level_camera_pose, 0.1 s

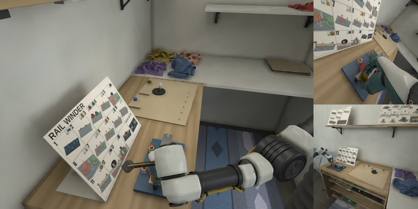R 0 564 427, -1 100 0, -17 0 99, 21, tips 14 29 124, 24 66 125, 6 64 125, -10 43 56, -22 42 51. Base. Camera 642, 0 54 84, 100 0 0
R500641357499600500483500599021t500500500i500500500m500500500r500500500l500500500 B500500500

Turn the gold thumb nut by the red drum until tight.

R500641356500600499508501600006t506523492i498486496m500491497l501499500
